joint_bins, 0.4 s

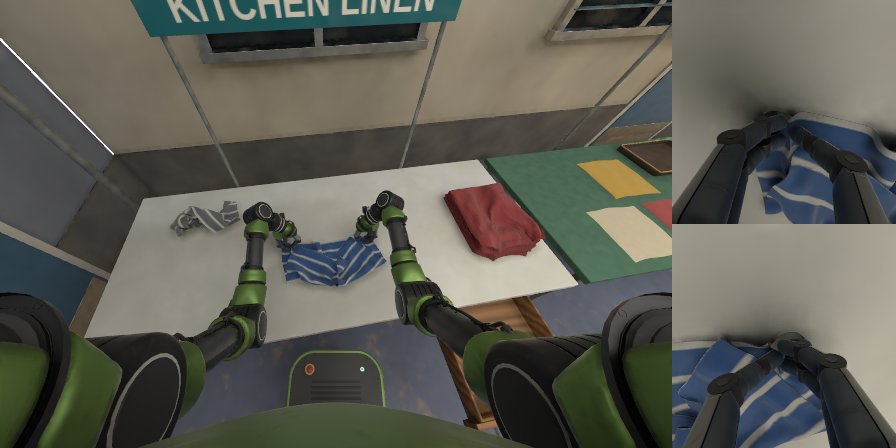R joints -4 24 70 38 -96 87, 600 -126 797, 1 -4 -100, 16 -99 4, 0, tips 0 -9 145, 12 1 147, -12 3 146. L joints 5 15 83 38 -93 98, 567 198 798, 0 4 -100, 16 -99 -4, 2, tips 0 15 145, 12 -5 147, -12 -4 147. Torso joints 625. Base. Head 0 55. Camera 104 0 1621, 57 0 -82, 0 -100 0

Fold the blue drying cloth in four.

128 128 129 128 128 128 0 128 129 127 128 127 127 128 127 127 128 128 128 128 128 128 0 128 103 114 128 144 117 128 144 117 128 128 128 128 128 128
